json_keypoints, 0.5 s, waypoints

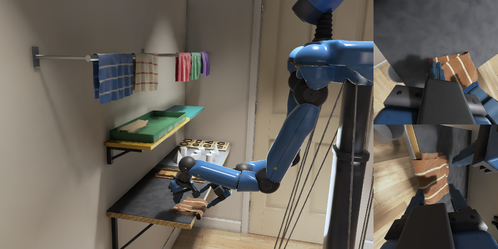R 472 61 809, 74 -1 -67, 67 -2 74, 65. L 589 106 811, 30 -36 -88, -68 -73 7, 0. Base. Camera 213 1439 1468, 24 -95 -22, -97 -25 2
{"right": {"points": [382.4, 62.6, 889.1, 443.5, 61.8, 777.4, 500.0, 60.4, 840.4]}, "left": {"points": [552.7, 150.0, 917.0, 582.3, 98.8, 812.1, 596.2, 113.7, 810.7]}, "base": [0.0, 0.0, 0.000]}

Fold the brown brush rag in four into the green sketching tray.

{"right": {"points": [382.6, 62.3, 889.3, 443.7, 61.5, 777.7, 500.2, 60.1, 840.7]}, "left": {"points": [566.9, 139.4, 915.6, 593.4, 84.9, 811.0, 613.4, 106.4, 809.0]}, "base": [-0.7, 0.0, 0.000]}
